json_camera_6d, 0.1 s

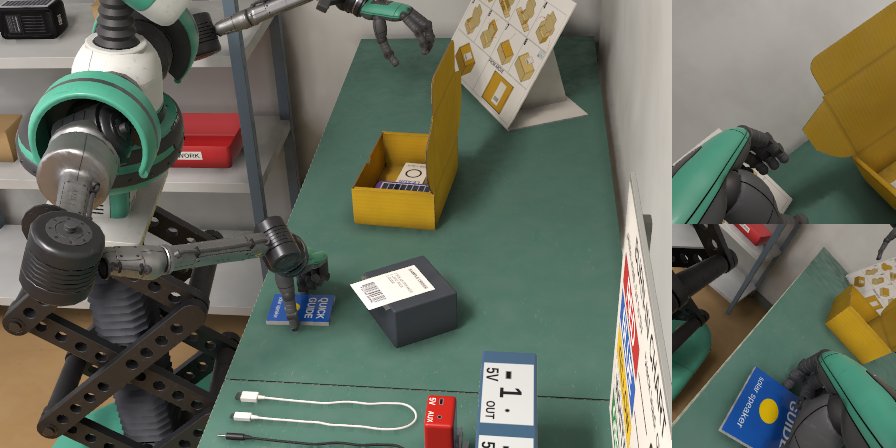R -61 132 1638, 13 83 54, 14 -56 82, 56, tips 15 -7 123, 14 84 125, 6 43 74, -10 40 66, -21 39 60. L 152 -352 2021, 43 87 23, -80 25 55, 59, tips 15 -10 125, 21 -84 125, 4 -84 125, -12 -84 121, -28 -86 109. Base. Camera 982, -8 -85 -53
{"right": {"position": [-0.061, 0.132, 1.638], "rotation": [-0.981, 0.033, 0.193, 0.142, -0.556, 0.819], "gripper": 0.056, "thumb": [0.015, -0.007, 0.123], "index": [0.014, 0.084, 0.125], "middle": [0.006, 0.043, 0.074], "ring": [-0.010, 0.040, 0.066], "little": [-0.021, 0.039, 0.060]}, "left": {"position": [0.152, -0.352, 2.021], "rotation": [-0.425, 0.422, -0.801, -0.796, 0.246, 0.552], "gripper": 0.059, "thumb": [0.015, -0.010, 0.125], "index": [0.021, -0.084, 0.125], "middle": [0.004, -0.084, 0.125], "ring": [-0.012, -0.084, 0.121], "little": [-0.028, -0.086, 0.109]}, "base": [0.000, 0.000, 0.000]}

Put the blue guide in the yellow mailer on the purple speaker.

{"right": {"position": [-0.061, 0.136, 1.639], "rotation": [-0.981, 0.031, 0.191, 0.142, -0.556, 0.819], "gripper": 0.038, "thumb": [0.016, 0.009, 0.125], "index": [0.016, 0.073, 0.124], "middle": [0.006, 0.043, 0.071], "ring": [-0.010, 0.040, 0.063], "little": [-0.021, 0.039, 0.057]}, "left": {"position": [0.152, -0.352, 2.021], "rotation": [-0.425, 0.422, -0.801, -0.797, 0.245, 0.552], "gripper": 0.059, "thumb": [0.015, -0.010, 0.125], "index": [0.021, -0.084, 0.125], "middle": [0.004, -0.084, 0.125], "ring": [-0.012, -0.085, 0.121], "little": [-0.028, -0.086, 0.110]}, "base": [0.000, 0.000, 0.000]}
